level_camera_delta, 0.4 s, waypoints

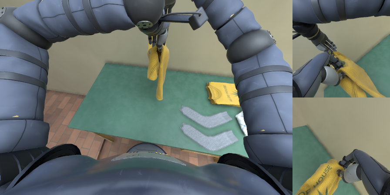R 60 225 515, 2 99 -16, -15 16 98, 0, tips 16 42 123, 22 56 126, 4 55 125, -13 50 122, -28 51 110. L 54 225 368, 6 98 21, -30 22 -93, 0, tips 16 -44 121, 21 -59 125, 4 -59 125, -13 -54 121, -28 -56 109. Base. Head 3 58. Camera 1415, 0 85 53, 100 0 0

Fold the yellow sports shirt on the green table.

R439513514500500500500t502516493i498487495m500495498r500500500l500500500 L439513514500500500499t502489496i499511496m500505498r500499500l500500500 B500500500 E499500
